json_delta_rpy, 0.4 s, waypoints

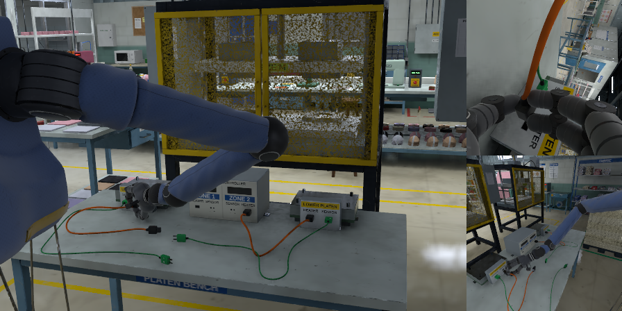R 801 19 71, 59 74 -33, 7 36 93, 10, tips 0 -42 174, 15 -10 158, -15 -10 157. Base. Camera -834 -930 700, 92 30 -24, 31 -95 -3

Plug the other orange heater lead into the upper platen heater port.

{"arm": {"position": {"x": 6.9, "y": -5.2, "z": -2.0}, "rotation": {"roll": 0.1, "pitch": 0.1, "yaw": 0.5}, "grip": 0.00, "thumb": {"thumb_x": 0.0, "thumb_y": 17.2, "thumb_z": -4.7}, "index": {"index_x": 0.0, "index_y": -1.7, "index_z": -1.2}, "middle": {"middle_x": 0.0, "middle_y": -12.0, "middle_z": -8.9}}, "base": {"forward": -0.1, "left": 0.0, "turn_left": 0.0}}
